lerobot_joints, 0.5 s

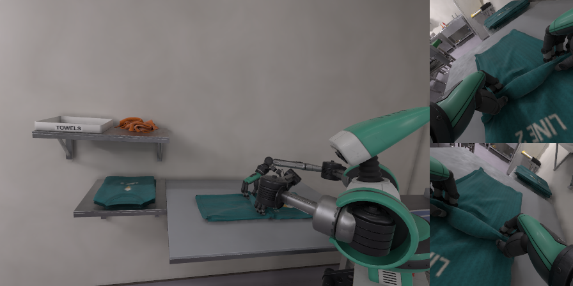R joints 89 62 -77 85 109 -60 -28, 591 -255 838, -12 14 -98, 69 72 1, 3, tips 15 42 122, 21 60 125, 5 60 124, -12 58 121, -27 58 109. L joints 103 -11 -96 82 57 -107 137, 481 -150 839, 13 -10 -99, -72 -69 -2, 4, tips 18 -41 122, 22 -61 126, 4 -59 125, -13 -54 122, -28 -55 110. Torso joints 157. Base. Camera 130 894 1354, 52 -83 -19, -83 -54 9
{"right_j1.pos": 89.3, "right_j2.pos": 61.6, "right_j3.pos": -76.6, "right_j4.pos": 84.7, "right_j5.pos": 109.4, "right_j6.pos": -59.9, "right_j7.pos": -27.8, "right_grip.pos": 4, "right_thumb_x.pos": 15.4, "right_thumb_y.pos": 41.7, "right_thumb_z.pos": 121.9, "right_index_x.pos": 21.1, "right_index_y.pos": 59.8, "right_index_z.pos": 125.2, "right_middle_x.pos": 4.5, "right_middle_y.pos": 60.4, "right_middle_z.pos": 124.2, "right_ring_x.pos": -12.3, "right_ring_y.pos": 58.1, "right_ring_z.pos": 120.8, "right_little_x.pos": -27.3, "right_little_y.pos": 57.7, "right_little_z.pos": 109.2, "left_j1.pos": 103.4, "left_j2.pos": -11.2, "left_j3.pos": -95.8, "left_j4.pos": 82.0, "left_j5.pos": 57.5, "left_j6.pos": -106.5, "left_j7.pos": 136.6, "left_grip.pos": 4, "left_thumb_x.pos": 17.7, "left_thumb_y.pos": -41.3, "left_thumb_z.pos": 122.1, "left_index_x.pos": 22.2, "left_index_y.pos": -60.9, "left_index_z.pos": 125.7, "left_middle_x.pos": 4.0, "left_middle_y.pos": -58.8, "left_middle_z.pos": 125.0, "left_ring_x.pos": -13.1, "left_ring_y.pos": -54.4, "left_ring_z.pos": 121.7, "left_little_x.pos": -27.7, "left_little_y.pos": -55.3, "left_little_z.pos": 109.5, "t1.pos": 156.8, "forward.pos": 0.0, "left.pos": 0.0, "turn_left.pos": 0.0}

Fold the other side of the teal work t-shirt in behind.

{"right_j1.pos": 95.1, "right_j2.pos": 57.6, "right_j3.pos": -76.8, "right_j4.pos": 81.0, "right_j5.pos": 106.4, "right_j6.pos": -70.2, "right_j7.pos": -22.6, "right_grip.pos": 0, "right_thumb_x.pos": 19.0, "right_thumb_y.pos": 67.0, "right_thumb_z.pos": 108.7, "right_index_x.pos": 20.0, "right_index_y.pos": 42.2, "right_index_z.pos": 118.1, "right_middle_x.pos": 4.1, "right_middle_y.pos": 53.2, "right_middle_z.pos": 121.9, "right_ring_x.pos": -11.7, "right_ring_y.pos": 56.5, "right_ring_z.pos": 120.6, "right_little_x.pos": -27.2, "right_little_y.pos": 57.6, "right_little_z.pos": 109.2, "left_j1.pos": 104.3, "left_j2.pos": -7.2, "left_j3.pos": -89.8, "left_j4.pos": 84.3, "left_j5.pos": 60.9, "left_j6.pos": -105.8, "left_j7.pos": 132.9, "left_grip.pos": 0, "left_thumb_x.pos": 19.3, "left_thumb_y.pos": -67.4, "left_thumb_z.pos": 109.0, "left_index_x.pos": 20.2, "left_index_y.pos": -41.0, "left_index_z.pos": 117.6, "left_middle_x.pos": 4.9, "left_middle_y.pos": -49.6, "left_middle_z.pos": 121.6, "left_ring_x.pos": -12.7, "left_ring_y.pos": -53.7, "left_ring_z.pos": 121.8, "left_little_x.pos": -27.7, "left_little_y.pos": -54.3, "left_little_z.pos": 109.5, "t1.pos": 156.9, "forward.pos": 0.1, "left.pos": 0.0, "turn_left.pos": 0.0}
